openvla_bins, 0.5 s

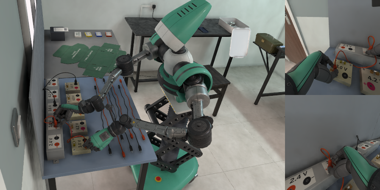R -416 135 1265, -60 80 2, -77 -58 26, 5, tips 16 32 124, 16 62 125, 7 44 74, -10 40 66, -22 40 59. L -259 228 1223, -64 43 64, 53 -36 77, 2, tips 23 -37 122, 16 -62 125, 6 -45 63, -11 -43 56, -22 -42 50. Base. Camera 972, 12 -81 -58

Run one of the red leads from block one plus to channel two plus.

127 111 114 105 146 100 18 132 129 128 128 128 128 128 128 128 128 128 128 128 128 128 127 114 116 145 137 119 0 124 119 125 131 143 123 128 130 133 129 130 131 129 129 131 128 128 128
